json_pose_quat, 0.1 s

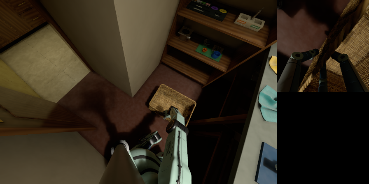R 366 228 219, -7 -4 -100, 87 48 -8, 14, tips 0 -21 147, 10 7 147, -10 7 147. Base. Head 62 69. Camera 8 259 1377, 17 32 -93, 88 -47 0
{"arm": {"position": [0.366, 0.228, 0.219], "rotation": [0.019, -0.509, -0.860, 0.036], "gripper": 0.014, "thumb": [0.000, -0.021, 0.147], "index": [0.010, 0.007, 0.147], "middle": [-0.010, 0.007, 0.147]}, "base": [0.000, 0.000, 0.000], "head": [1.082, 1.201]}

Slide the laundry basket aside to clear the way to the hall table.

{"arm": {"position": [0.366, 0.228, 0.218], "rotation": [0.019, -0.508, -0.860, 0.036], "gripper": 0.000, "index": [0.005, 0.003, 0.146], "middle": [-0.005, 0.003, 0.146]}}
